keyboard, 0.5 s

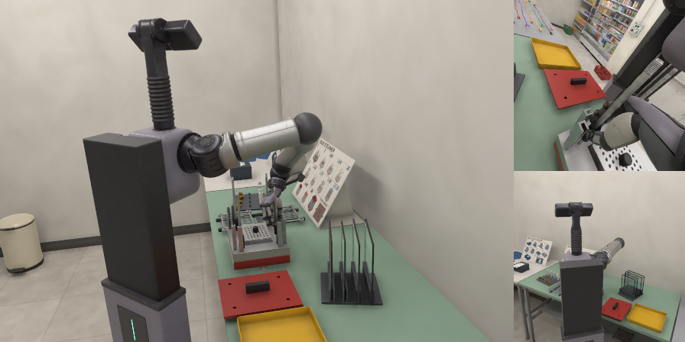R 31 584 1306, 20 94 -26, -77 -1 -63, 10, tips 12 28 104, 19 49 104, 4 51 105, -8 36 47. Base. Camera 1503, -2 29 96, 100 6 0

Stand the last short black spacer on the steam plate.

> d1 f23 x10
